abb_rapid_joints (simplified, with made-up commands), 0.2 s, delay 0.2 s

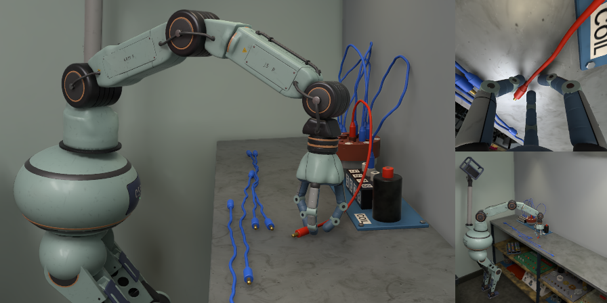R joints 36 58 54 -3 63 19, 498 -417 17, -10 -8 -99, 60 -80 1, 26, tips 0 -21 147, 19 11 147, -18 10 147. Torso joints 276. Base. Camera 331 -1387 432, 0 97 -25, 100 -1 -5
MoveAbsJ [36.1,58.3,53.8,-2.9,63.4,18.6], v10, fine, tool0;
g_MoveTo 25.7;
Set_thumb [0.0,-20.8,147.2];
Set_index [18.5,10.6,146.7];
Set_middle [-17.5,10.4,146.9];
Set_torso [275.9];
Set_base [0.0,0.0,0.0];

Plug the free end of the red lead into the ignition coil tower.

MoveAbsJ [36.3,56.6,53.7,-2.9,65.2,18.5], v100, fine, tool0;
g_MoveTo 25.1;
Set_thumb [0.0,-20.6,147.1];
Set_index [18.1,10.8,146.9];
Set_middle [-17.6,10.5,146.8];
